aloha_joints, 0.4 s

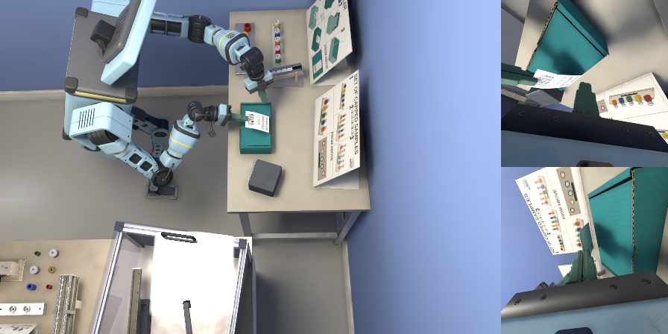R joints 45 13 -40 120 -24 -75 -45, 563 -109 946, 94 -2 -34, -34 3 -94, 0. L joints 98 3 -59 59 -115 83 166, 645 -32 970, 20 -35 -91, 88 47 1, 0. Torso joints 430. Base. Camera 656 -1003 2686, -4 36 -93, 100 -1 -5
[1.715, 0.053, -1.027, 1.036, -2.006, 1.449, 2.898, 0.00, 0.781, 0.232, -0.699, 2.086, -0.412, -1.305, -0.784, 0.00, 0.430, 0.000, 0.000, 0.000]

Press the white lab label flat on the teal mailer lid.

[1.718, -0.051, -1.052, 0.913, -2.036, 1.391, 2.899, 0.00, 0.741, 0.259, -0.702, 2.073, -0.426, -1.247, -0.753, 0.00, 0.430, 0.000, 0.000, 0.000]
